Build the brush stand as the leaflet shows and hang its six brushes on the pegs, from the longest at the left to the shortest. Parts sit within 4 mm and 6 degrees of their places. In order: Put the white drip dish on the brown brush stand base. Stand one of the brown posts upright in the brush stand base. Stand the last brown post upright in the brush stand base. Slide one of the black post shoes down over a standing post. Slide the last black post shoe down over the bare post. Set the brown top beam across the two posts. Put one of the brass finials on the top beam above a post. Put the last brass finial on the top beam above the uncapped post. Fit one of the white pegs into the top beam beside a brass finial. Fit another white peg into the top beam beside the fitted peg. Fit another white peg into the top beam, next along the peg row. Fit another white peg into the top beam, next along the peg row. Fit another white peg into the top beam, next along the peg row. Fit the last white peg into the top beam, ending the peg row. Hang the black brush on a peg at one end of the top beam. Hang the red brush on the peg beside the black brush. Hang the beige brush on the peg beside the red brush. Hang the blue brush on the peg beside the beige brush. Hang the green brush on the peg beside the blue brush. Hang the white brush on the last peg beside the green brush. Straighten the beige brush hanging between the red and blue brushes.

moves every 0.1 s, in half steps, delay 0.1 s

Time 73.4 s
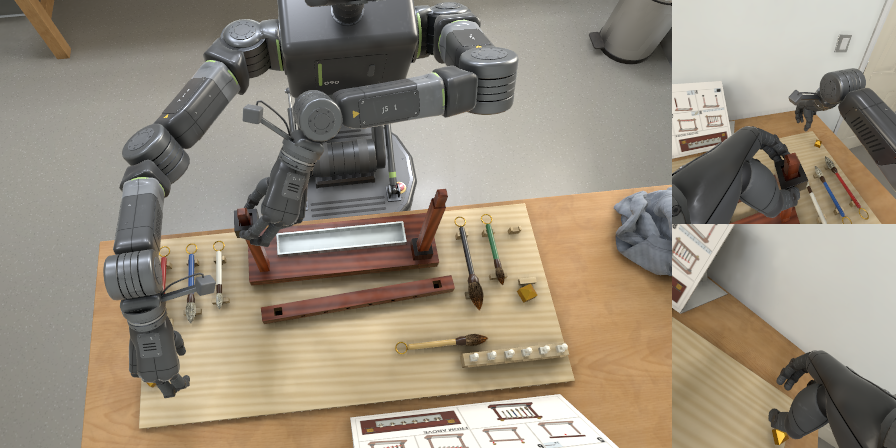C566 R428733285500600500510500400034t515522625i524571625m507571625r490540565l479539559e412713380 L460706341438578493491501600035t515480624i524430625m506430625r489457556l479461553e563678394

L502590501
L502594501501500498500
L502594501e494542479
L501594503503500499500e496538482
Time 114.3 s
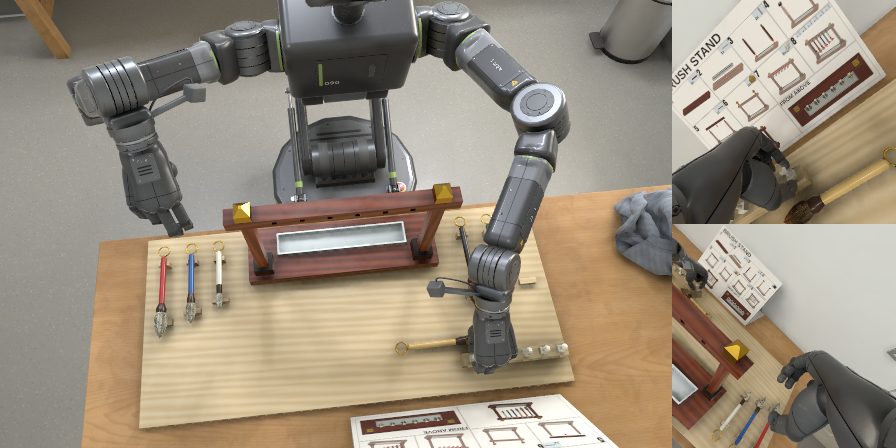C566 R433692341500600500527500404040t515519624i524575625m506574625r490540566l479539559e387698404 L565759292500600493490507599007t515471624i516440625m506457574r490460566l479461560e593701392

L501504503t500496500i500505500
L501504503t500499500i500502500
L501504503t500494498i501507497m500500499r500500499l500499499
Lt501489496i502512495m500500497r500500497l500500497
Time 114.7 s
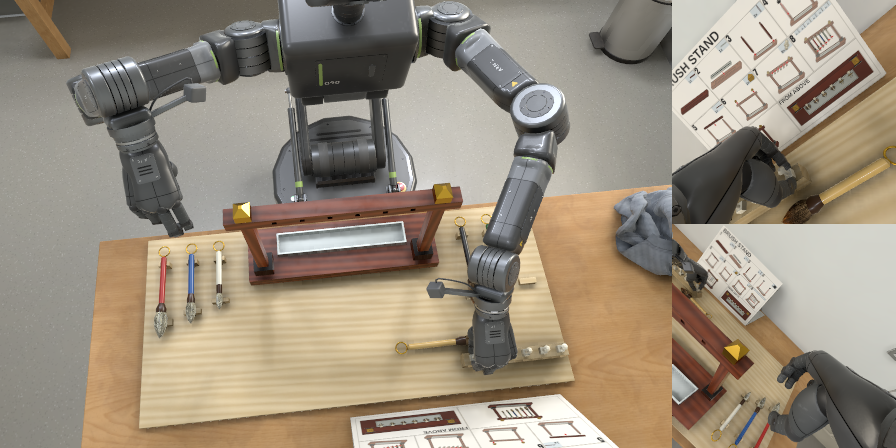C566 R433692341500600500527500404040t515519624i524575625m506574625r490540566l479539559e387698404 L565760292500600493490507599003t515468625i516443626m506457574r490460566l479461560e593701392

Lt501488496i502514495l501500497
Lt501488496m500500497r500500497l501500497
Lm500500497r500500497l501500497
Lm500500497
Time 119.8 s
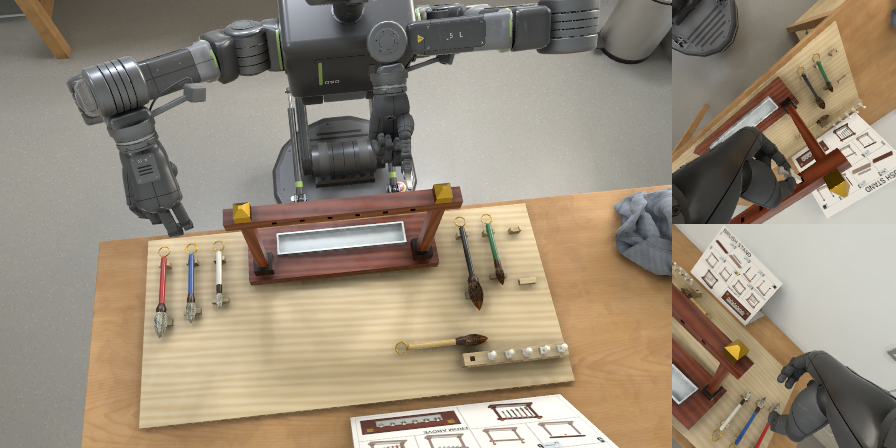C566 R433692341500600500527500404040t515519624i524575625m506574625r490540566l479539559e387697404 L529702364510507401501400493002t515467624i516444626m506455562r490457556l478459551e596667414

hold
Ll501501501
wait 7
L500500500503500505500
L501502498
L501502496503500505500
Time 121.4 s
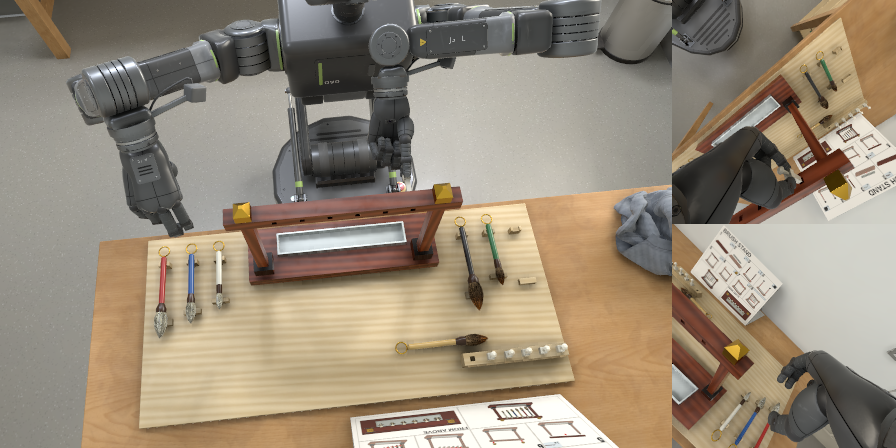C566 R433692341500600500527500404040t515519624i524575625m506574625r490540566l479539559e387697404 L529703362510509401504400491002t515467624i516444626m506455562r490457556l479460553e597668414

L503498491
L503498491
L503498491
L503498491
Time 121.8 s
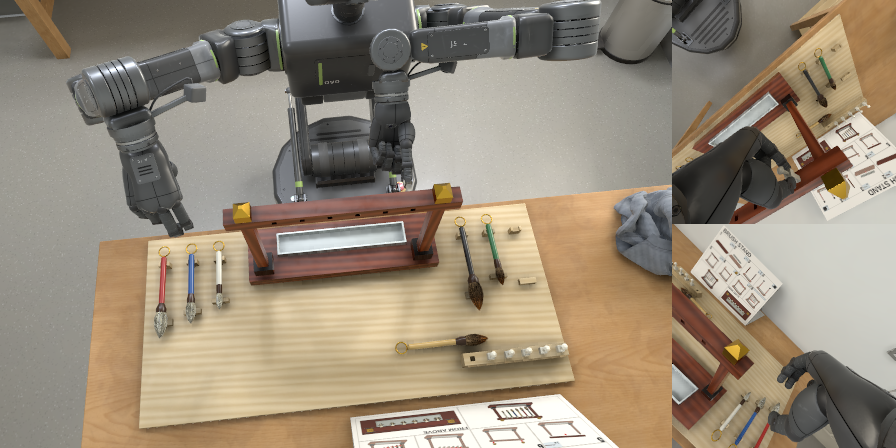C566 R433692341500600500527500404040t515519624i524575625m506574625r490540566l479539559e387697404 L529703360510509401503400491002t515467624i516444626m506455562r490457556l479460553e597669413

L504498489
L504498489
L504498489
L503498491
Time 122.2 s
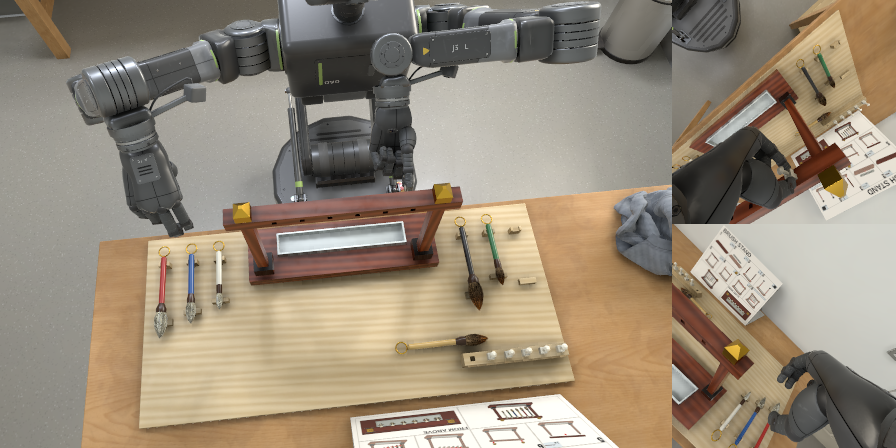C566 R433693341500600500527500404040t515519624i524575625m506574625r490540566l479539559e387697404 L529703357510509401504400491002t515467624i516444626m506455562r490457556l479460553e597669412

L503498491
hold
hold
hold
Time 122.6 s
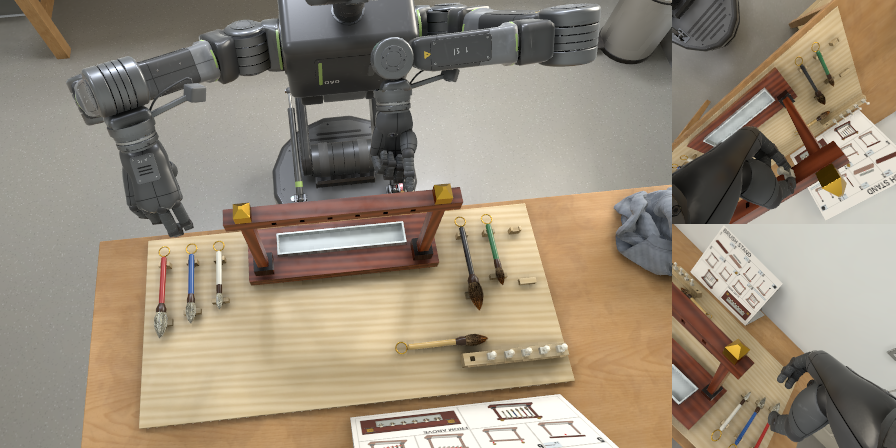C566 R433692341500600500527500404040t515519624i524575625m506574625r490540566l479539559e387697404 L530703356510509401504400491002t515467624i516444626m506455562r490457556l479460553e597670412

Lt501491497i502510497l500501501
L501498504t500497499i500503499
L501498503t500501500i500499500l500499500
Lt500501500l500499500
Lt500502500i500498500
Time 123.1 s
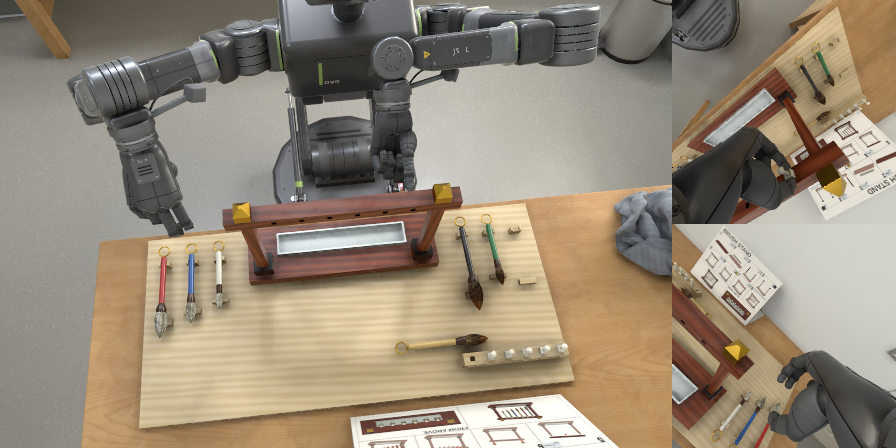C566 R433692341500600500527500404040t515519624i524575625m506574625r490540566l479539559e387697404 L530703356510509401504400491004t515468624i516443626m506455562r490456556l479461553e597670412

L502498507t500502500i500498500
L500498519t500506500i499493499m500500502r500501501l501500501
L499498534t500510500i499487499r500500503l501501503
L498504544t500507501m500500505r500501505l500501504e498486512
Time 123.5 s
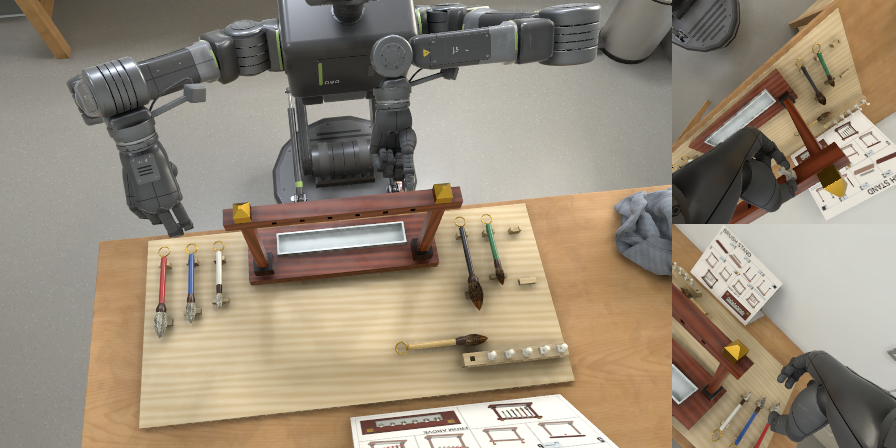C566 R433693341500600500527500404040t515519624i524575625m506574625r490540566l479539559e387698404 L529703358510509401504400491010t515472624i516439625m506455563r490457556l479460554e597670412

L498512550t500503500m500501508r500502507
L499522542m500502508l500500503
L499528529m500501506r500501502
L501524511r500500502l501500502
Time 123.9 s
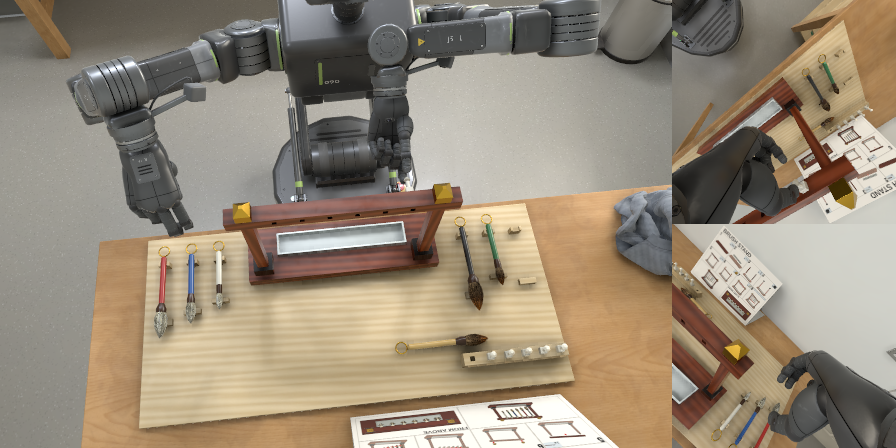C566 R433692341500600500527500404040t515519624i524575625m506574625r490540566l479539559e387697404 L529706366510509401504400491019t515477624i515429625m506457572r490459563l478461558e597668414

L501514503m500499502
L504504495
L503498491r500501501
L504498487
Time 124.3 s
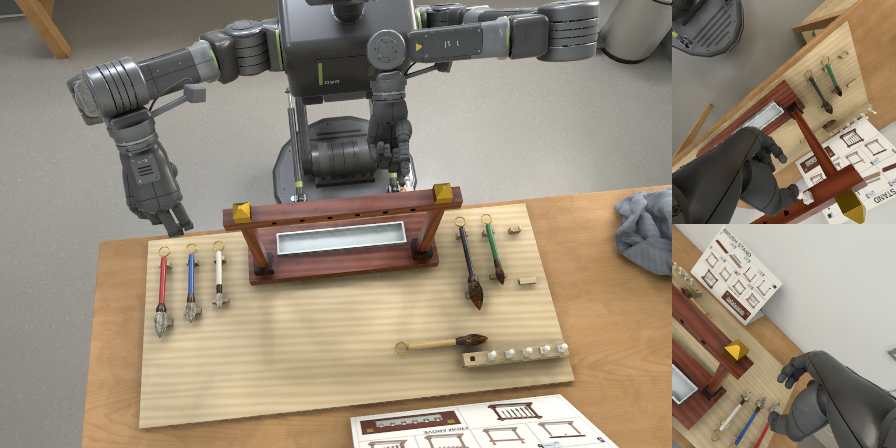C566 R433693341500600500527500404040t515519624i524575625m506574625r490540566l479539559e387697404 L529709366510509401504400491019t515477624i515429625m507456574r490459565l479461559e596669413

L504498489r500501501
L503498499
L501498511
L503496518
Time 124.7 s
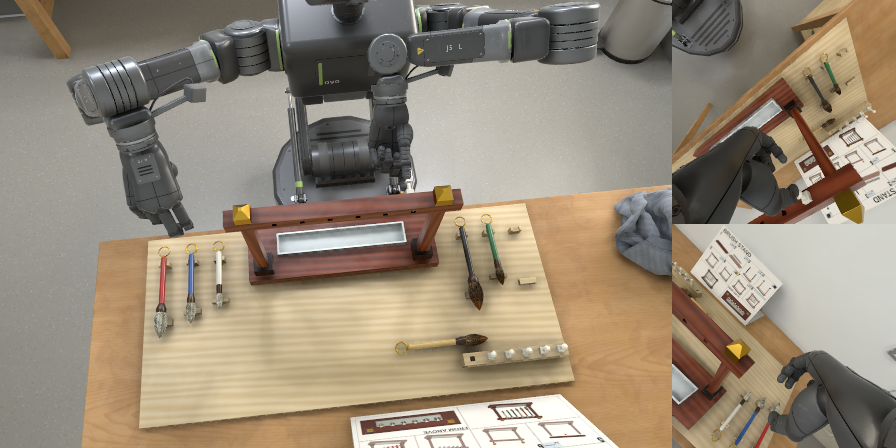C566 R433693341500600500527500404040t515519624i524575625m506574625r490540566l479539559e387697404 L529709364510509401504400491020t515477624i515429625m507456574r490460566l479461559e597669412

L510494520
L529488527502502501500
L549478535504502501500
L577464542506502502500e578512562
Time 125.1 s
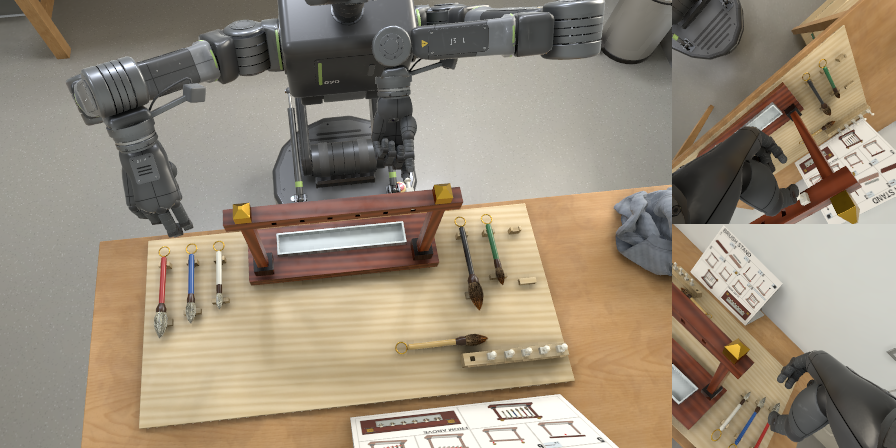C566 R433693341500600500527500404040t515519624i524575625m506574625r490540566l479539559e387697404 L532708368509510401504401490020t515477624i515429625m507456574r490460566l479461559e599669414

L592452545e592518579
L598444547
L590446547498498499500
L571456539496498499500
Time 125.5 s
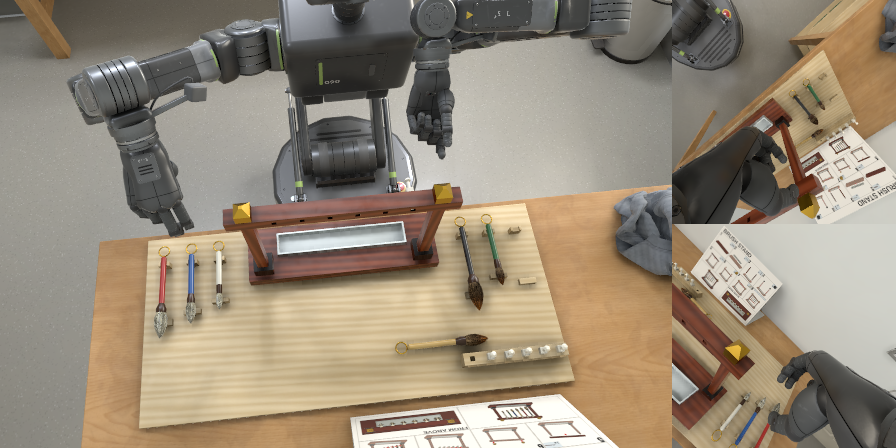C566 R433692341500600500527500404040t515519624i524575625m506574625r490540566l479539559e387697404 L549699376508512401504401488020t515477624i515429625m507456574r490460566l479461559e615673428

L548470527494496498500
L525484515
hold
L501498503
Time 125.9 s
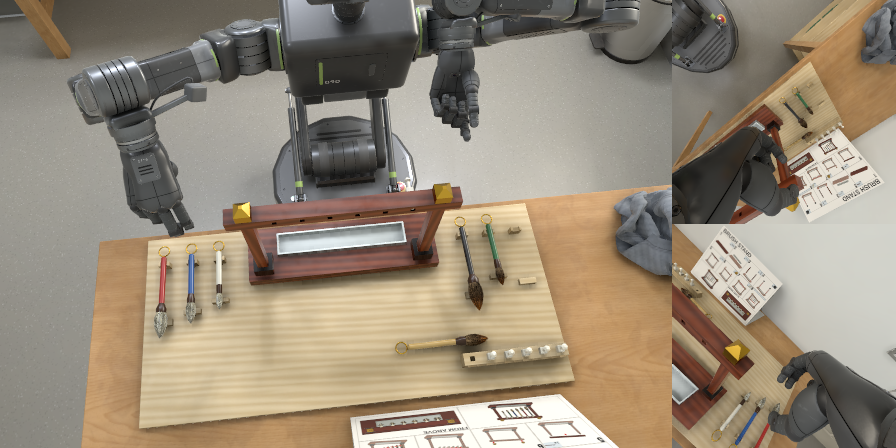C566 R433692341500600500527500404040t515519624i524575625m506574625r490540566l479539559e387698404 L557694381510509401504400491020t515477624i515429625m507456574r490460566l479461559e623677437

hold
hold
L509496492497494508500
L519492481494488519500
L531490464491476535500
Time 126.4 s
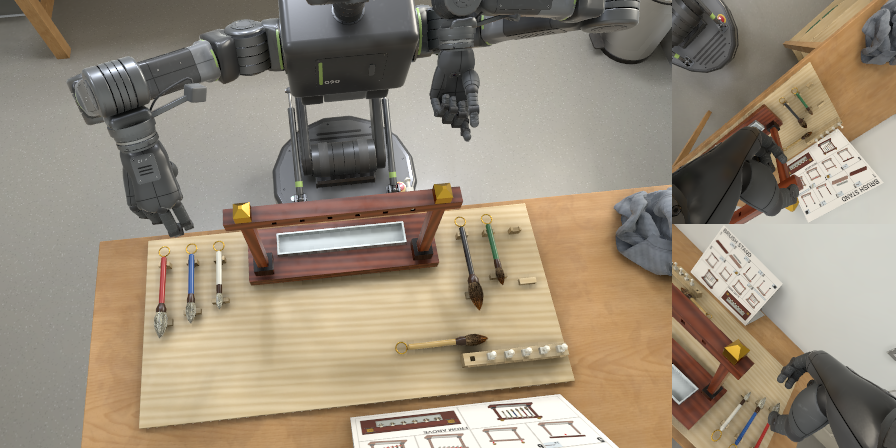C566 R433692341500600500527500404040t515519624i524575625m506574625r490540566l479539559e387698404 L558694380511509401505400492020t515477624i515429625m507456574r490460566l479461559e624677437

L539488452487468546500e521528507
L544488443486462554500e518528504
L544486437484460560500e516528501
L541486434484458562500
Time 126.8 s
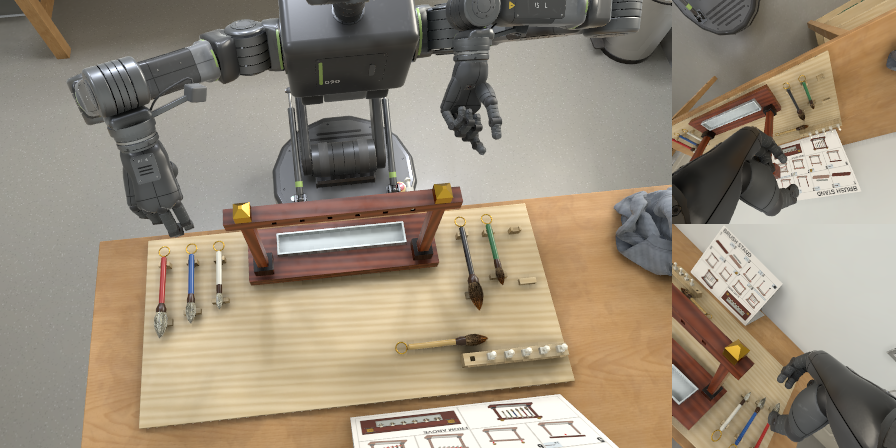C566 R433692341500600500527500404040t515519624i524575625m506574625r490540566l479539559e387697404 L565692371528507404533406502020t515477624i515429625m507456574r490460566l479461559e627682437

L537488432485456563500
L532492430488456561500
L530494428490456562500
L528496427491458560500
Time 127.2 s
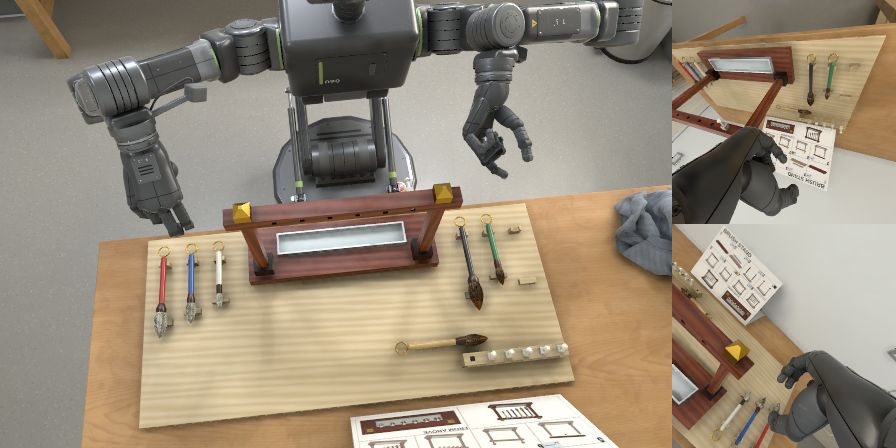C566 R433692341500600500527500404040t515519624i524575625m506574625r490540566l479539559e387697404 L574690358550516415564428524020t515477624i515429625m507456574r490460566l479461559e628686435

L529496425491458560500e488504473
L525498424492456561500
L523502423495456559500
L522508421497454560500
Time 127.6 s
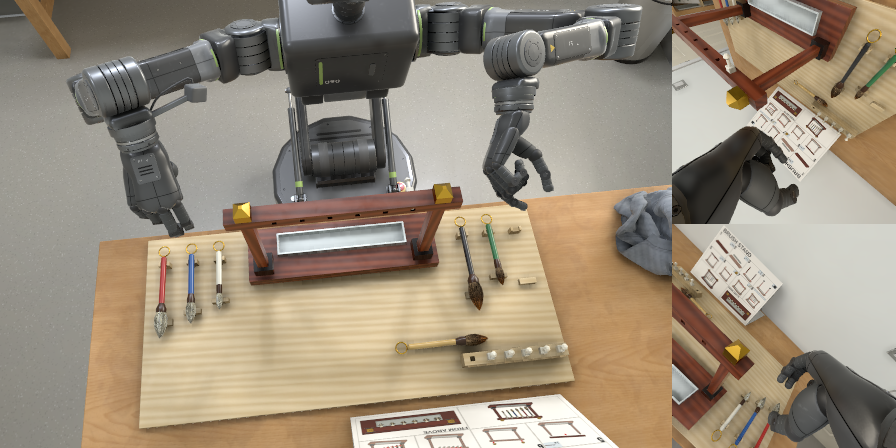C566 R433692341500600500527500404040t515519624i524575625m506574625r490540566l479539559e387697404 L580691344563536431577459549020t515477624i515429625m507456574r490460566l479461559e626687429

L521514417498454558500
L520520414498454558500
L516526413498452556500e465508448
L512536413501452555500e459506446
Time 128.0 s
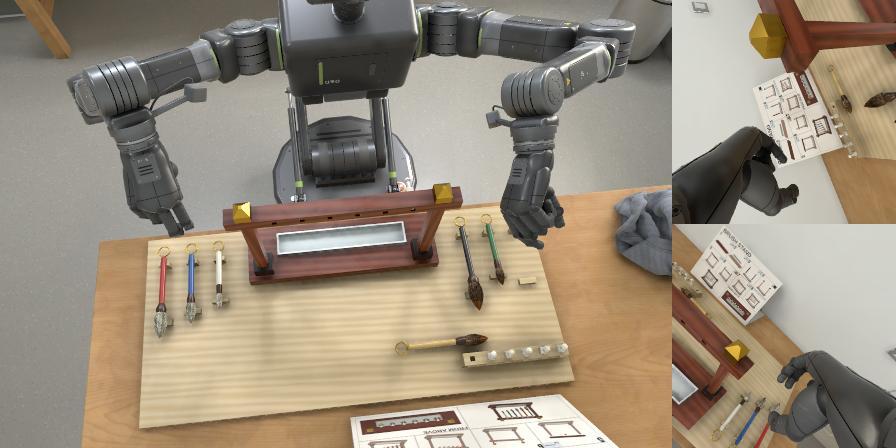C566 R433692341500600500527500404040t515519624i524575625m506574625r490540566l479539559e387697404 L584695328562561451568489572020t515477624i515429625m507456574r490460566l479461559e621689420

L506546413502452551500
L501560414504452546500
L496574417505452542500
L489590420505452535500
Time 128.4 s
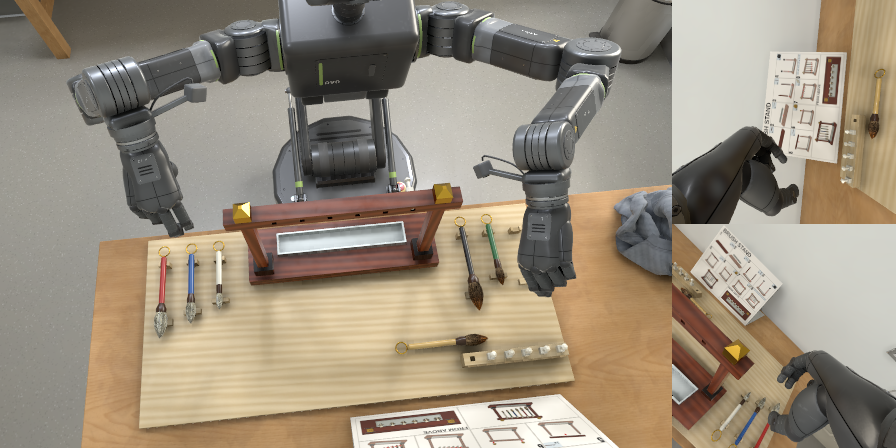C566 R433692341500600500527500404040t515519624i524575625m506574625r490540566l479539559e387698404 L585704312550582471542507591020t515477624i515429625m507456574r490460566l479461559e612691409

L480604428505454529500
L471616442504458520500e436544445
L466622455503464516500e442546453
L464622469501470509500e448548460
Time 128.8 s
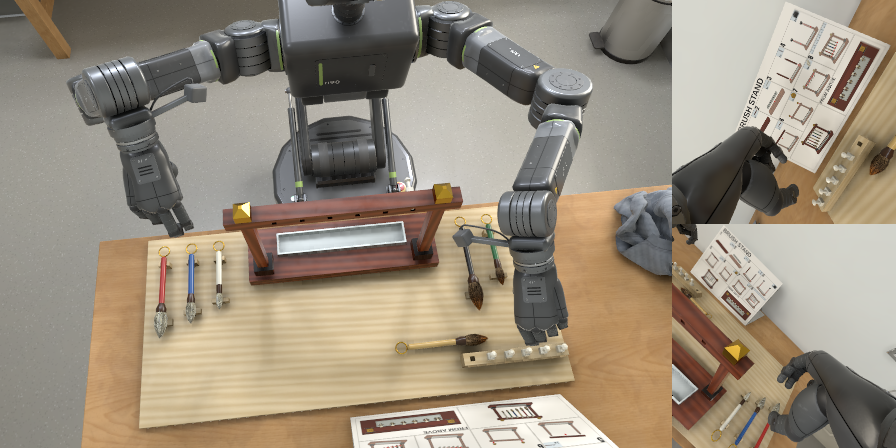C566 R433693341500600500527500404040t515519624i524575625m506574625r490540566l479539559e387697404 L581725298538592489510508599020t515477624i515429625m507456574r490460566l479461559e600698397

L465616480501476504500e454552466
L470594488499482502500e464542475
L478564495499488502500
L489532501
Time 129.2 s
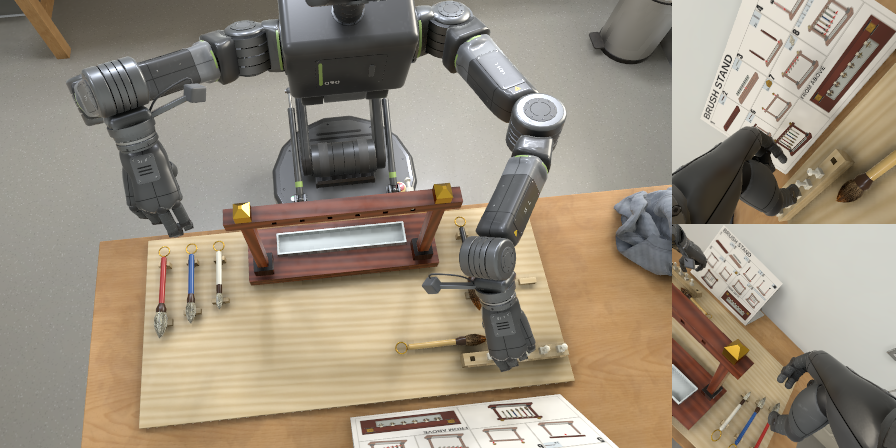C566 R433693341500600500527500404040t515519624i524575625m506574625r490540566l479539559e387698404 L574747293535594496492507599020t515477624i515429625m507456574r490460566l479461559e591707390

hold
hold
hold
L503522503t500496500i500503500
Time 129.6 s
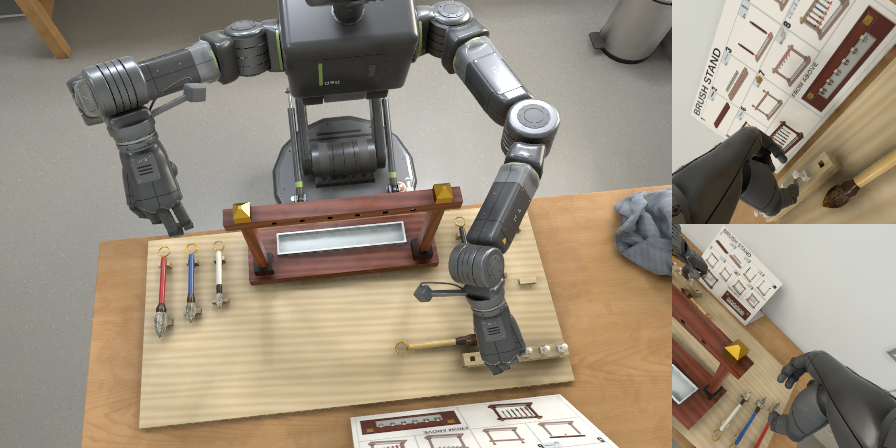C566 R433692341500600500527500404040t515519624i524575625m506574625r490540566l479539559e387698404 L573751293535594497490507599020t515477624i515429625m507456574r490460566l479461559e590709389

L503546503500502500500
L503552503i500503500
L502534501t500497500i500503500
L501516503t500497500i500503500
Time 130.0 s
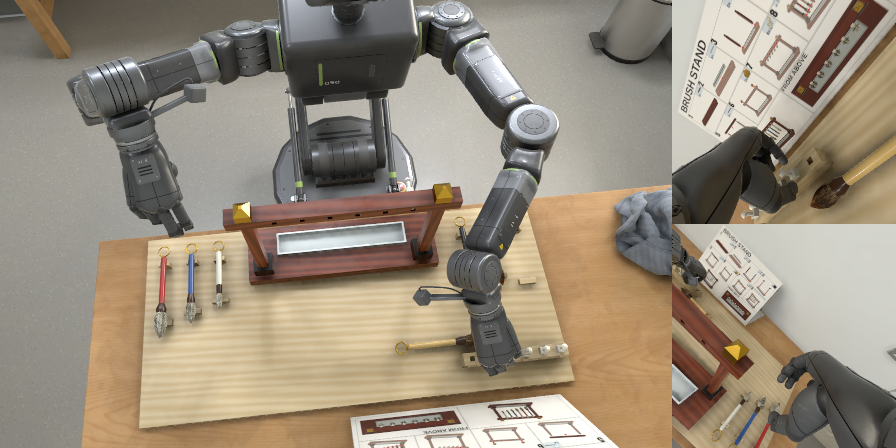C566 R433693341500600500527500404040t515519624i524575625m506574625r490540566l479539559e387698404 L573759293535594497490507599014t515473624i515431625m507456574r490460566l479461559e591712389

L501508504i500503500
Lt500497500i500503500
Lt500497500i500503500
Lt500497500i500503500
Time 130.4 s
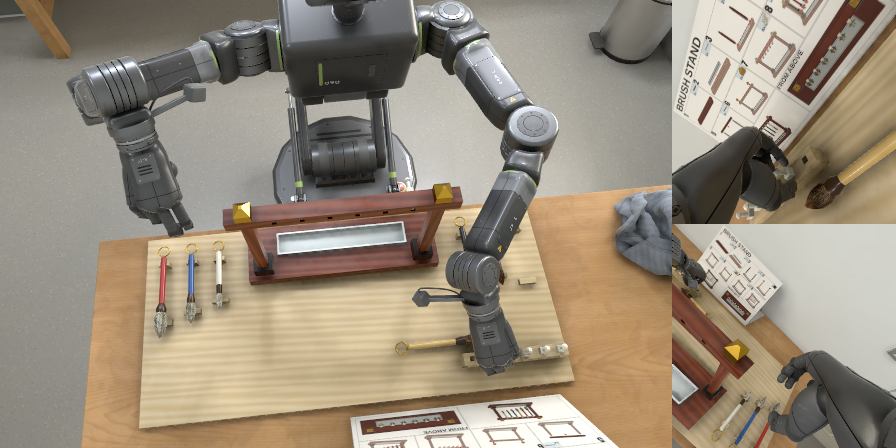C566 R433692341500600500527500404040t515519624i524575625m506574625r490540566l479539559e387698404 L573761293535594497491507599010t515470624i515435625m507456574r490460566l479461559e591714389

Lt500497500i500503500
Lt500497500i500503500
Lt500496500i500504500
Lt500496500
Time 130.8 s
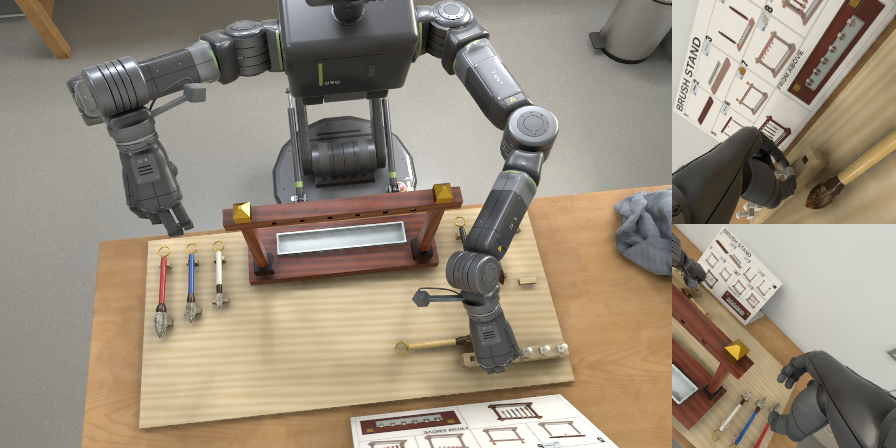C566 R433692341500600500527500404040t515519624i524575625m506574625r490540566l479539559e387698404 L573761293535594497490507599005t515467624i516438625m507456574r490460566l479461559e591714389

Lt500496500i500504500
Lt500499500i500501500
Lt501496499i501504499m500500499
Lt501491497i501509497m500500497r500500497l500500498
